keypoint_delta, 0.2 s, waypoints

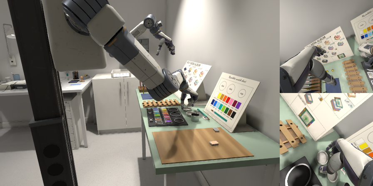R 285 364 946, 0 100 0, 88 0 47, 44, tips 15 7 124, 15 87 125, 6 43 74, -10 40 66, -22 39 60. L 169 50 1107, 0 100 0, -94 0 -34, 96, tips 15 12 123, 21 -106 124, 4 -106 125, -13 -107 122, -28 -104 102. Base. Camera 398, -1 28 96, 100 3 0

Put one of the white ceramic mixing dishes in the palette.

R500500499504501503496500499t500500500i500500500m500500500r500500500l500500500 L500500500 B500500500
